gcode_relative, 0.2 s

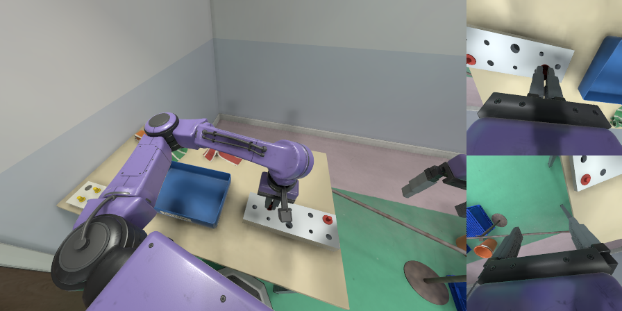R 498 -312 1040, 0 0 -100, 0 100 0, 94. L 361 33 931, 0 0 -100, -21 98 0, 9. Base. Head 28 48. Camera 120 37 1390, 59 31 -74, 47 -88 0

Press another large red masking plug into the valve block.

T2 G91 G1 X0.8 Y-36.5 Z-7.5 A0.0 B0.0 C0.0 S0.2
